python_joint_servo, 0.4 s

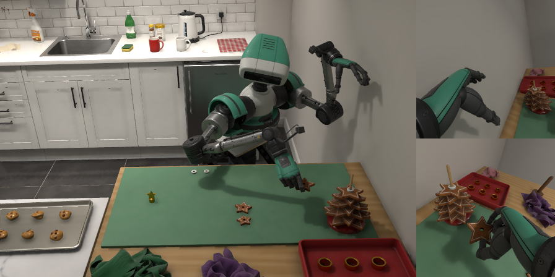R joints 88 70 -53 103 64 -78 74, 609 -344 121, 25 34 -90, 80 -60 -1, 26, tips 17 19 107, 16 74 108, 6 45 63, -10 41 57, -22 42 52. L joints 95 -8 -16 102 10 -108 38, 546 3 391, 51 -38 -77, -84 -6 -53, 96, tips 15 12 123, 21 -106 124, 4 -106 125, -12 -107 122, -28 -104 102. Torso joints 167. Base. Camera 1427 -1484 1093, -66 57 -49, 66 75 -3
right.servo_j([1.536, 1.230, -0.925, 1.799, 1.122, -1.363, 1.292])
right.gripper.move(0.026)
right.move_thumb(0.017, 0.019, 0.107)
right.move_index(0.016, 0.074, 0.108)
right.move_middle(0.006, 0.045, 0.063)
right.move_ring(-0.010, 0.041, 0.057)
right.move_little(-0.022, 0.042, 0.052)
left.servo_j([1.651, -0.148, -0.281, 1.772, 0.172, -1.885, 0.655])
left.gripper.move(0.096)
left.move_thumb(0.015, 0.012, 0.123)
left.move_index(0.021, -0.106, 0.124)
left.move_middle(0.004, -0.106, 0.125)
left.move_ring(-0.012, -0.107, 0.122)
left.move_little(-0.028, -0.104, 0.102)
torso.move(0.167)
base.move(0.000, 0.000, 0.000)

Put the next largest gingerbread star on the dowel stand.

right.servo_j([1.837, 0.823, -1.020, 1.419, 0.846, -1.685, 1.492])
right.gripper.move(0.011)
right.move_thumb(0.017, 0.028, 0.105)
right.move_index(0.018, 0.065, 0.104)
right.move_ring(-0.010, 0.042, 0.056)
right.move_little(-0.021, 0.041, 0.052)
left.servo_j([1.643, -0.147, -0.282, 1.776, 0.172, -1.883, 0.655])
torso.move(0.168)
